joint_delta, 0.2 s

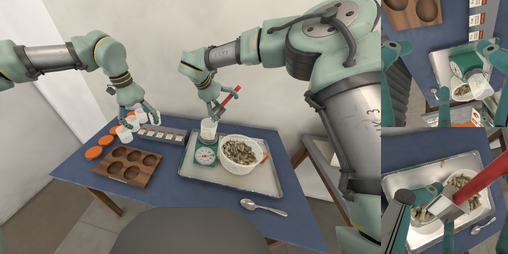R joints 124 4 -126 79 -116 106 -3, 610 -125 1076, 35 -51 -78, -84 -55 -2, 88, tips 0 -11 147, 67 41 145, -54 42 145. L joints 120 40 -107 99 -96 95 33, 514 185 1069, 10 -15 -98, 99 13 9, 96, tips 0 56 147, 48 -28 147, -49 -28 147. Torso joints 324. Base. Head 0 40. Camera 112 1 1368, 76 0 -65, 0 -100 0

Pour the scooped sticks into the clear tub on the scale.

R500500500500500500500485t500522486i499490502m505479502 L500500500500500500500501t500500500i500500500m500500500 B500500500 E500500
